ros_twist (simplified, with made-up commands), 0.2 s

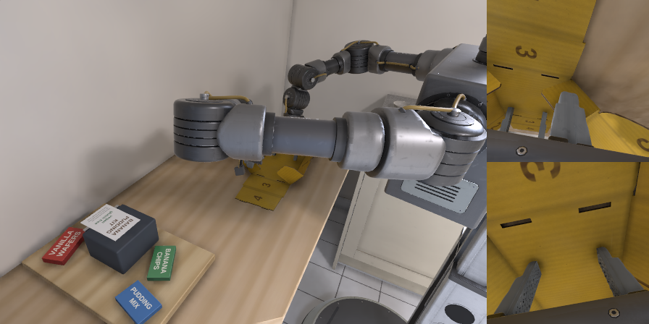R 523 -64 922, -10 33 -94, -96 -29 0, 70. L 539 128 971, 19 -50 -85, 96 28 5, 0. Base. Camera 49 785 1517, 52 -66 -55, -77 -63 3

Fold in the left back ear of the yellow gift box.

right_twist: {linear: {x: 0.000, y: 0.000, z: 0.000}, angular: {x: 0.00, y: 0.00, z: 0.00}}
right_gripper: {position: 0.070}
left_twist: {linear: {x: 0.004, y: -0.129, z: -0.015}, angular: {x: 0.00, y: 0.00, z: 0.00}}
left_gripper: {position: 0.000}
cmd_vel: {linear: {x: 0.000, y: 0.000}, angular: {z: 0.00}}
